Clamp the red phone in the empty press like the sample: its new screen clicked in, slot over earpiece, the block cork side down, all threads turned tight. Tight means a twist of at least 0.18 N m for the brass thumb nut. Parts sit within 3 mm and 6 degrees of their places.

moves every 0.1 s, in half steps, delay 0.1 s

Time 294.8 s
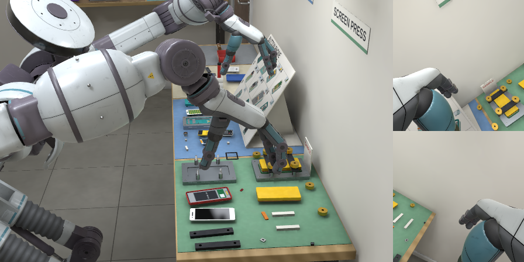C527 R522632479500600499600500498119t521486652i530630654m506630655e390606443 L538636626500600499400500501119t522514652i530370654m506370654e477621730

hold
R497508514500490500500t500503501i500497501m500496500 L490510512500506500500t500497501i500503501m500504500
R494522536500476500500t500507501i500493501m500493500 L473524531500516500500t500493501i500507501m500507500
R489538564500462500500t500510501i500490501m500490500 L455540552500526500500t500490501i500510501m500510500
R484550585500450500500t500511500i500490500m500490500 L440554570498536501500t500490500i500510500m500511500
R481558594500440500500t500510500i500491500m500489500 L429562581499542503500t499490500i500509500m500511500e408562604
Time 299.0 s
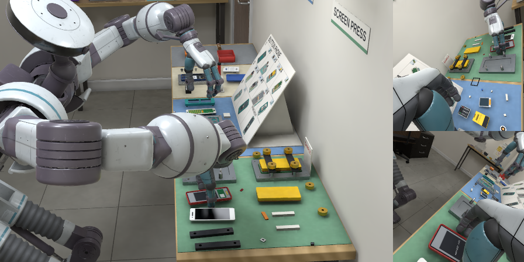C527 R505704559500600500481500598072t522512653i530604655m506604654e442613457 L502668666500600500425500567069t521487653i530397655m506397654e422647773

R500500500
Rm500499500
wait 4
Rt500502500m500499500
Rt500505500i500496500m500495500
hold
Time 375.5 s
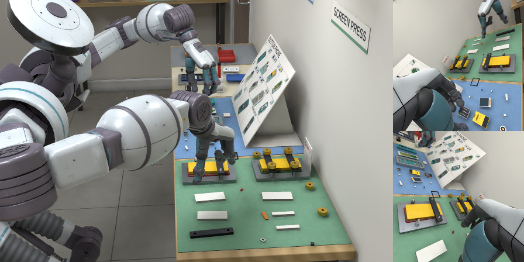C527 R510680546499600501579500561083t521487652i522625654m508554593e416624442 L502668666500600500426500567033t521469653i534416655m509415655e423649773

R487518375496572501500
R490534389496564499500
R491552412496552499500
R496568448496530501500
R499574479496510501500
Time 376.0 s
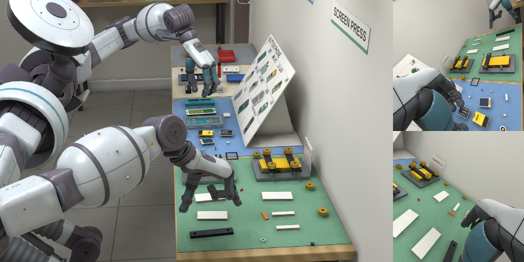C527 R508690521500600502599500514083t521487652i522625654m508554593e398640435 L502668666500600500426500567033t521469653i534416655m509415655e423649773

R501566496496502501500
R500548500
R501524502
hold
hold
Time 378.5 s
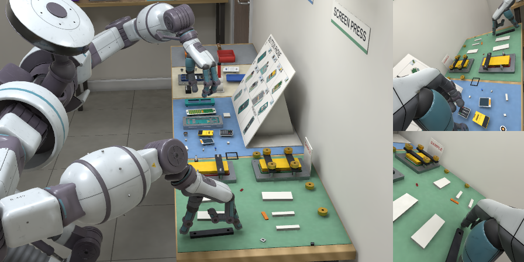C527 R508703520500600500599500514083t521487652i522625654m508554593e399642435 L502668666500600500426500567033t521469653i534416655m509415655e423649773

R500510500
R500510500
R500510500
R500510500
R500500500i500506498
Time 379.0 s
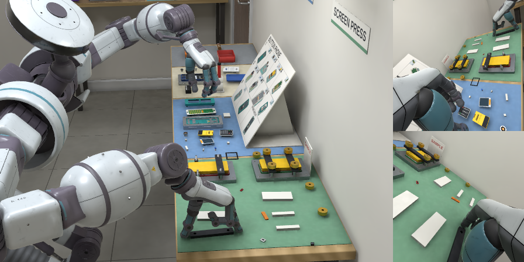C527 R508705520501600500599499514083t521486652i522625654m508554593e399642435 L502668666500600500426500567033t521469653i534416655m509415655e423649773

hold
Ri500506498
Ri500502499
hold
Rt501500500
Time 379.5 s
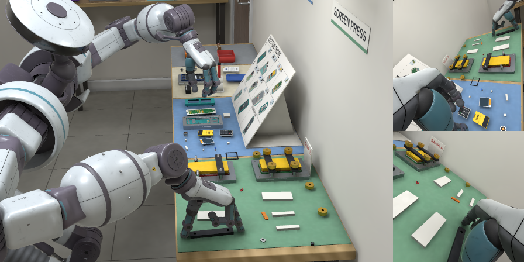C527 R508705520500600500599500514085t521486652i522630653m508554593e399642435 L502668666500600500426500567033t521469653i534416655m509415655e423649773

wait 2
Rt500507501i500490502
Rt500510501i500488502
Ri500489502
R500504500t500502501i500496501
Rt500508502i500491502m500500499
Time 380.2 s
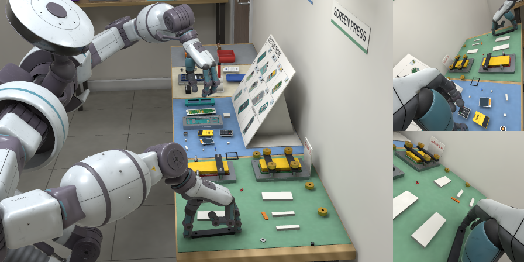C527 R508704520500600500599500514075t522493652i521622654m508554593e399642435 L502668666500600500426500567033t521469653i534416655m509415655e423649773

R500502500t500516503i500484503m500500496
Rt500523503i501477503
Rm500500496
Rm500500496
Rt501521502m500500496
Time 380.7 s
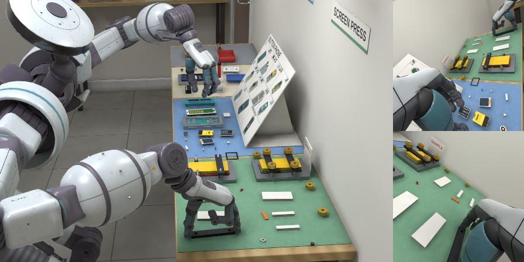C527 R508704520500600500599500514073t521494653i521620655m509554588e399642435 L502668666500600500426500567033t521469653i534416655m509415655e423649773

Rm500500496
hold
Rm500500496
hold
Rm500501497
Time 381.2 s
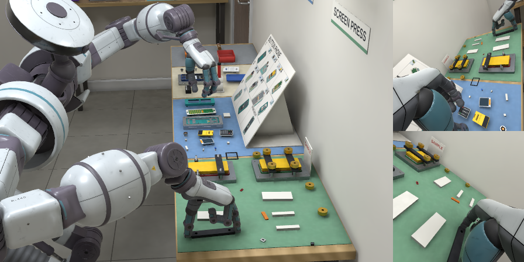C527 R508704520501600500599500514073t521494653i521620655m509555582e399642435 L502668666500600500426500567033t521469653i534416655m509415655e423649773

R500492500
R500472500
R500448500
R499424503500498500500
R496416518500488500500
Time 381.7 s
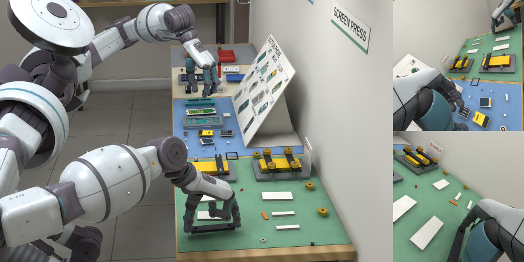C527 R508696520500600500599500514074t521494653i521620655m509556580e398640435 L502668666500600500426500567033t521469653i534416655m509415655e423649773

R492428554501468502500
R489448587501450502500
R487470607500438500500e554444519
R486484615500432500500e566442525
R483490619501430502500e575438530
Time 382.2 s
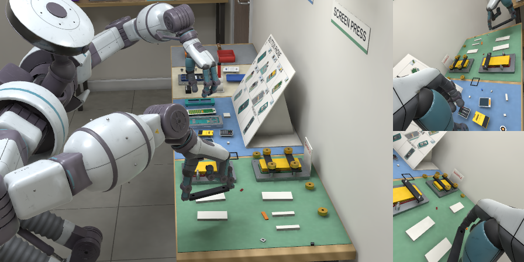C527 R505682540500600499586500552074t521494653i521620655m509556580e410626440 L502668666500600500426500567033t521469653i534416655m509415655e423649773

R483494619503430501500e584442540
R485502618503430501500e596452548
R485508616503430501500e602462553
R487512611503434503500e606476557
R486514603503440503500
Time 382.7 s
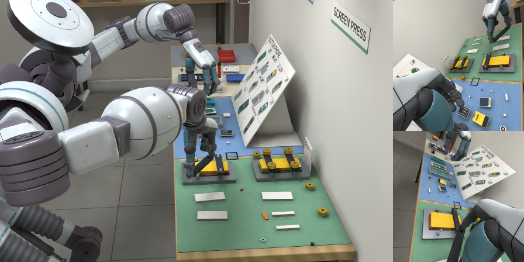C527 R501681571500600498537502593074t521494653i521620655m509556580e436613453 L502668666500600500426500567033t521469653i534416655m509415655e423649773

R488514591503446501500
R490518574503456501500
R493532551503468501500
R496542531503482501500
R498540513502492499500
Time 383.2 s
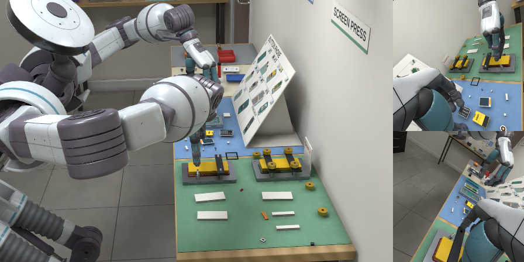C527 R498687591499600499497501600074t521494653i521620655m509556580e455614466 L502668666500600500426500567033t521469653i534416655m509415655e423649773

R499530503
R498516501500500500500
hold
hold
hold
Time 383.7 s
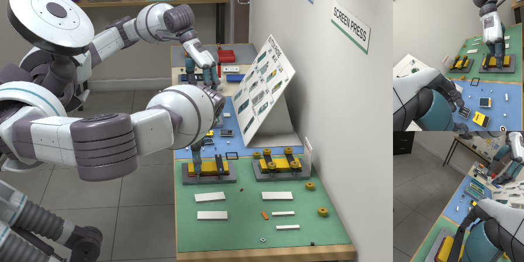C527 R498693592500600499495501600074t521494653i521620655m509556580e456615466 L502668666500600500426500567033t521469653i534416655m509415655e423649773

R502500499501500504500
R503502501502500506500
R503504501
R502506499
R500504500
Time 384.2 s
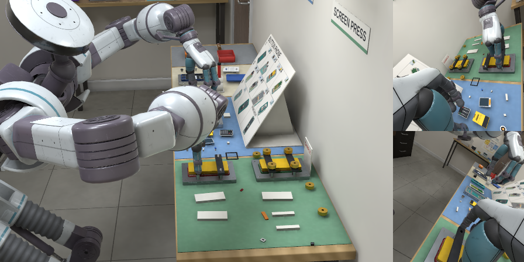C527 R498693592497600500495500600074t521494653i521620655m509556580e457616466 L502668666500600500426500567033t521469653i534416655m509415655e423649773

R500504500
R500504500
R500504500
hold
hold
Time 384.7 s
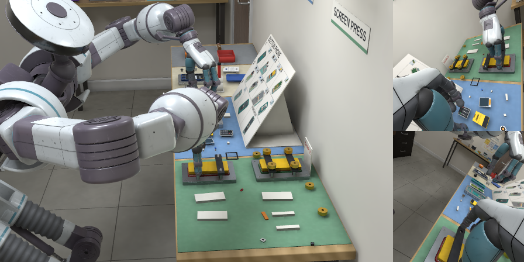C527 R498695592497600500495500600074t521494653i521620655m509556580e457617466 L502668666500600500426500567033t521469653i534416655m509415655e423649773

R500500500
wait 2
R500504500
R500510500
R500512500
R500510500t500516502i501484502m500500499
Rt500505501i500495501
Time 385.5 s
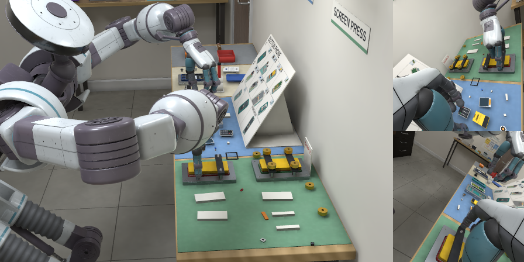C527 R498697592497600500495500600074t521494653i521620655m509556580e458617466 L502668666500600500426500567033t521469653i534416655m509415655e423649773

Rt500499500i500501500m500500501
R500500500m500500501
hold
Rt500499500i500501500
Rt500498500i500502500
Rt500494499i500507499m500499504
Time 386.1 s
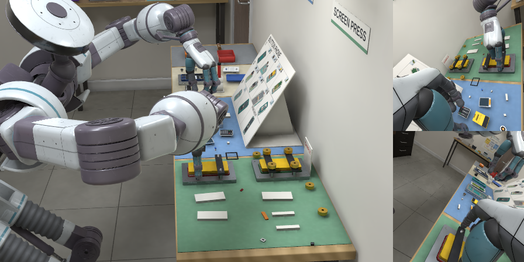C527 R498697592497600500495500600079t521491653i521624654m509556580e458617466 L502668666500600500426500567033t521469653i534416655m509415655e423649773

Rm500500507
Rm500500507
Rm500500507
Rm500499506
hold
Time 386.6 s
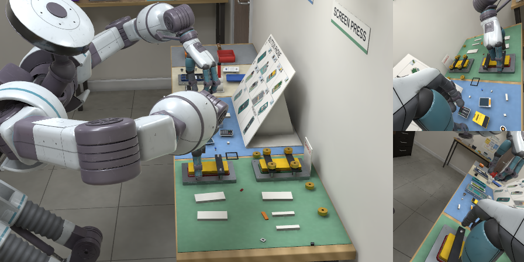C527 R498697592497600500495500600085t521486652i521628653m509554590e458617466 L502668666500600500426500567033t521469653i534416655m509415655e423649773

Rm500500502
Rm500500501
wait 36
R500474500 L517506481500494500500
R499446498 L536512459500486500500
R502424489500504500500 L555520440500478500500
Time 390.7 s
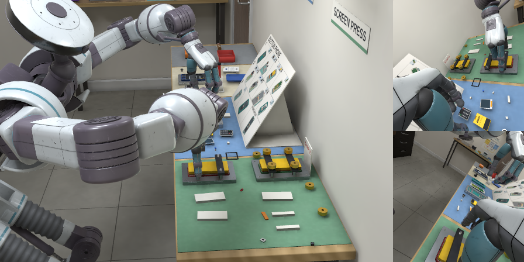C527 R498691592497600500495500600085t521486652i521628653m509554593e456615466 L506669662500600500423500563033t521469653i534416655m509415655e430650771

R504416471501510502500 L567524427500474500500
R511432436500518500500e437494455 L572526417502470499500
R515458405500528500500e418516438 L573526414502468499500e613502430
R517476388500534500500 L576526411501470497500e609502420
R515482384500534500500 L577524413501470497500e604504416
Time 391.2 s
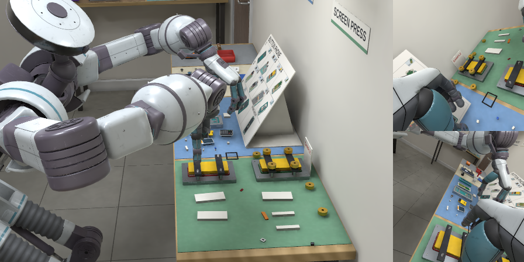C527 R501676573498600501515500599085t521486652i521628653m509554593e438615454 L526676640499600500408499540033t521469653i534416655m509415655e459652753

R517484388499534498500 L576528415501468497500e599508409
R519484389497534499500 L576530417501468497500e591506405
R519484387497534499500 L568540424501472497500e574510416
R517484388497534499500 L554550438501478497500
R515486395497532499500 L531560463499486498500
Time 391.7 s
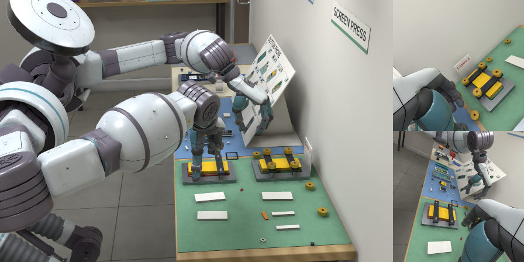C527 R506671542499600501546500589085t521486652i521628653m509554593e415626441 L544685619499600501401499515033t521469653i534416655m509415655e481654730

R515486405497530499500 L514564486
R513486419497526499500 L504558501
R512488432497522499500 L501542502e496518501
R510492445498516501500 L500522500e497504503
R507494461498512501500
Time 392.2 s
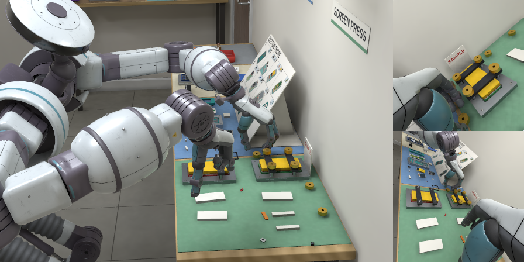C527 R510668521500600501565500576085t521486652i521628653m509554593e403634437 L546698618500600500401500512033t521469653i534416655m509415655e482661729

R503498480
hold
hold
hold
hold
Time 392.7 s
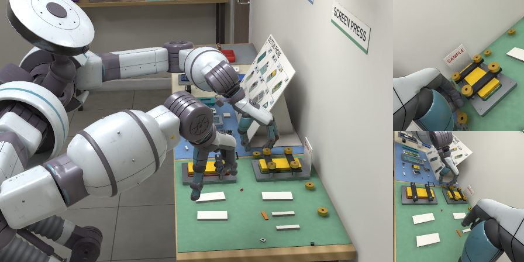C527 R510668518500600500567500574085t521486652i521628653m509554593e402635437 L546698617500600500401500512033t521469653i534416655m509415655e482661729

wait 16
L501504502
L501508502
L501512502
L503512501
L501510502
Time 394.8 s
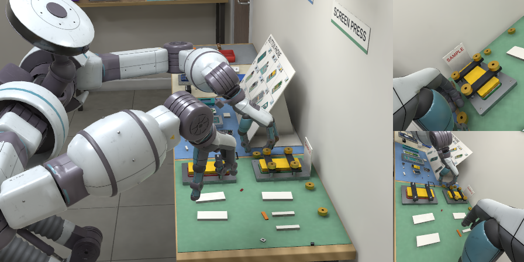C527 R510668519500600500567500575085t521486652i521628653m509554593e402635437 L547700618500600500401500512033t521469653i534416655m509415655e481662729

L500510500
L500510500
L500510500
L500510500
L500510500
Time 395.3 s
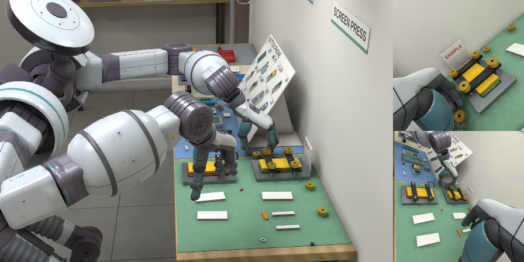C527 R510668518500600500567500575085t521486652i521628653m509554593e402635437 L547703618500600500401500512033t521469653i534416655m509415655e481663729

L500500500
Li500499500
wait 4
Lm500501500
Lt500497500i500503500m500504500
Lt500495500i500504500m500505500
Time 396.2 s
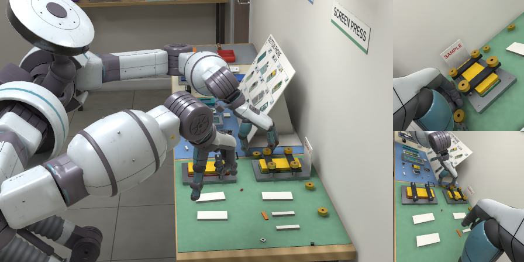C527 R510668518500600500567500575085t521486652i521628653m509554593e402635437 L547703618500600500401500512032t522468653i534416654m509416655e481663729

Li500504500m500505500
Lt500496500i500504500m500505500
Lt500496500i500504500m500505500
Lt500496500i500504500m500506500
Lt500501500i500505500m500501500
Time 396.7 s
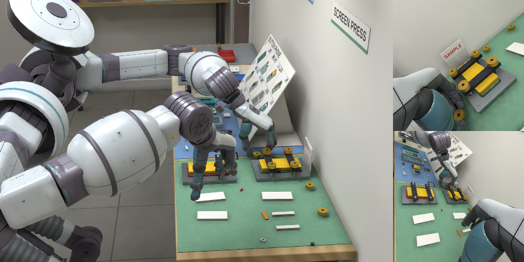C527 R510668519500600500567500575085t521486652i521628653m509554593e402635437 L547703618500600500401500512020t522463654i534422655m509424655e481663729

Lt500498499i500501500m500501499
Lt500493498i500501499m499503498
Lt501489497i499502499m499504498
Lt501492498i499502499
hold
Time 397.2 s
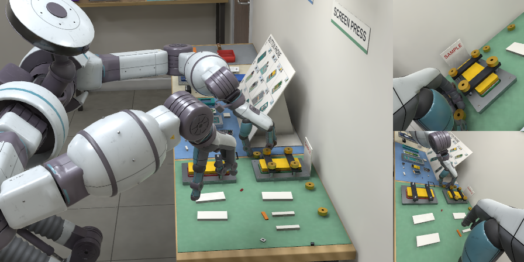C527 R510668519500600500567500575085t521486652i521628653m509554593e402635437 L547703618500600500401500512018t522462653i533422654m509425654e481663729

Lt500494499
Li500503499
hold
hold
hold
hold
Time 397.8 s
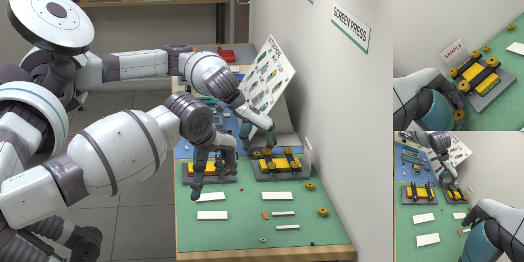C527 R510668518500600500567500575085t521486652i521628653m509554593e402635437 L547703618500600500401500512018t522462653i534422654m509425654e481663729

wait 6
Ri501502499
Ri503502500m500500508
Ri507502500m498510533
Ri508503500m499543555
Ri508503500m499571549
Ri506503499m501562525
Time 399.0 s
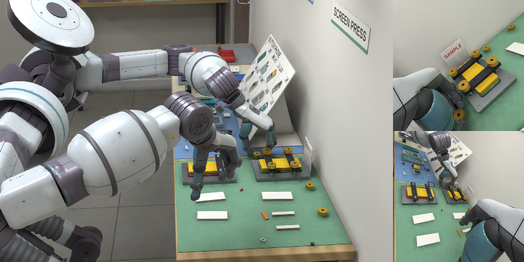C527 R510668518500600500567500575105t521486652i530628654m506594650e402635437 L547703618500600500401500512018t522462653i534422654m509425654e481663729

Rm503531503
Rm502512499
hold
Ri500504499
Lt500493498i499504499
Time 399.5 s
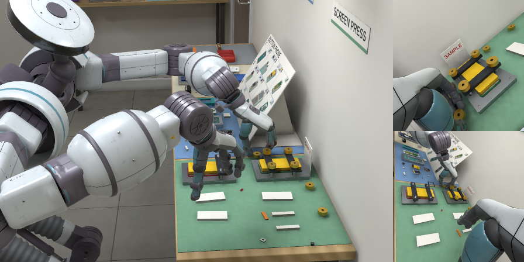C527 R510668519500600500567500575119t521486652i533627655m509630654e402635437 L547703618500600500401500512018t522462653i534422654m509425654e481663729

L500488500
L500466500
L500438500
L497416499502498499500e510456492
L478410491502484499500e518448479
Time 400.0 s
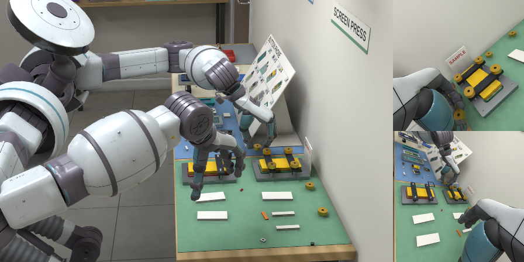C527 R510668519500600500567500575119t521486652i533630654m509630654e402635437 L546691618500600500401500512018t521462653i533423654m509425654e482658728

L439426479500460500500e527452463
L413450472500446500500t500492498e535462445
L413472472502444499500t500491498i499505499m500504499e539472433
L420486474503448501500e538476433
L423496475503450503500e530432436
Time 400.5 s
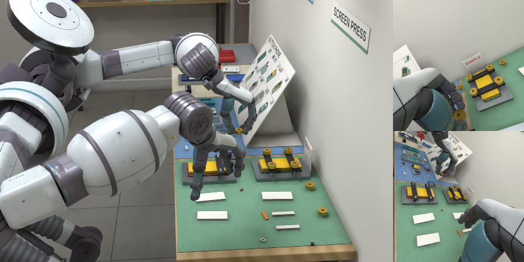C527 R510668518499600500567500575119t521486652i533630654m509630654e402635437 L527678612501600499405500468018t521461653i533423654m509424655e490649715

L423502475503450503500e519384442
Re500500500 L425504476503450501500e509364437
L424508477503450501500e505374430
L422514477503448501500e504394422
L429522479503452501500e501414421
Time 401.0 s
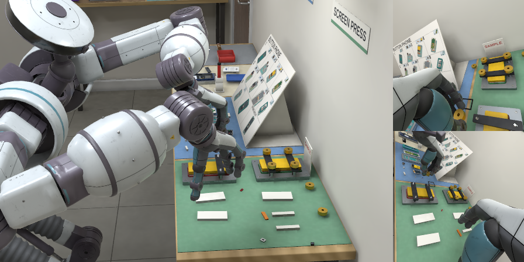C527 R510668518499600500567501575119t521486652i533630654m509630654e402635436 L506680605501600500430500429017t521461653i533423654m509425655e493618698

L445536484503464501500e498432437
L467546491501478504500e494446453
L484542497501490504500e491454469
L496532501e491468482
Le495484491
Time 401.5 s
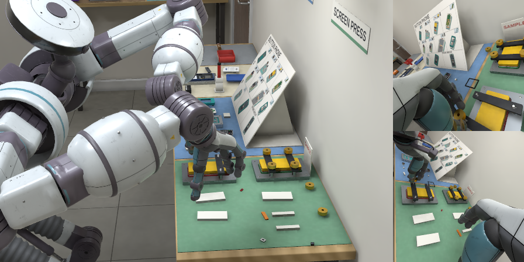C527 R510668519500600500567500575119t521486652i533630654m509630654e402635437 L498690603500600501444501417017t521461653i533423654m509424655e492604686

L500504500
hold
hold
hold
hold
